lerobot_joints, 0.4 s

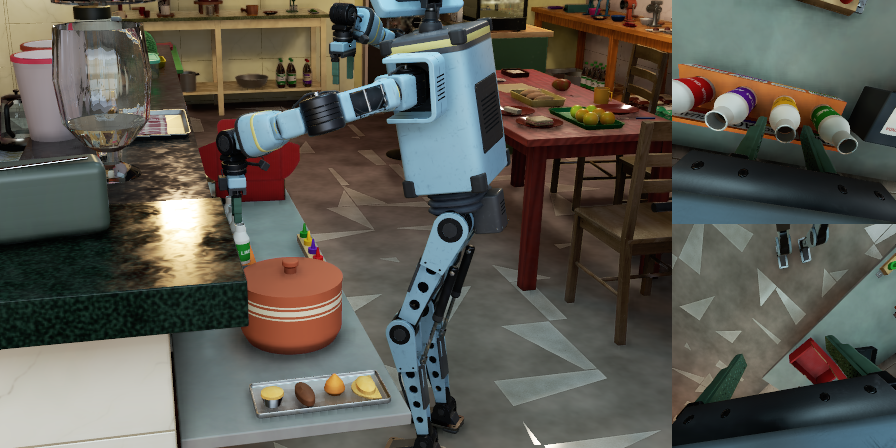R joints 100 41 -62 114 -80 115 -105, 389 -189 419, 0 1 -100, 0 100 1, 110. L joints 96 75 -105 92 -92 70 -128, 412 512 151, -1 0 -100, -57 82 1, 48. Torso joints 503. Base. Camera -724 2491 917, 37 -87 -33, -92 -39 0
{"right_j1.pos": 99.7, "right_j2.pos": 40.7, "right_j3.pos": -61.9, "right_j4.pos": 113.5, "right_j5.pos": -79.6, "right_j6.pos": 114.8, "right_j7.pos": -105.1, "right_grip.pos": 100, "left_j1.pos": 95.6, "left_j2.pos": 75.3, "left_j3.pos": -104.8, "left_j4.pos": 91.6, "left_j5.pos": -92.2, "left_j6.pos": 70.2, "left_j7.pos": -128.0, "left_grip.pos": 43, "t1.pos": 502.5, "forward.pos": 0.0, "left.pos": 0.0, "turn_left.pos": 0.0}

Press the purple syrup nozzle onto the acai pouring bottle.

{"right_j1.pos": 99.7, "right_j2.pos": 40.7, "right_j3.pos": -61.9, "right_j4.pos": 113.5, "right_j5.pos": -79.6, "right_j6.pos": 114.8, "right_j7.pos": -105.1, "right_grip.pos": 100, "left_j1.pos": 98.3, "left_j2.pos": 81.8, "left_j3.pos": -102.5, "left_j4.pos": 105.1, "left_j5.pos": -94.5, "left_j6.pos": 75.6, "left_j7.pos": -121.0, "left_grip.pos": 43, "t1.pos": 502.6, "forward.pos": -0.1, "left.pos": 0.0, "turn_left.pos": 0.0}
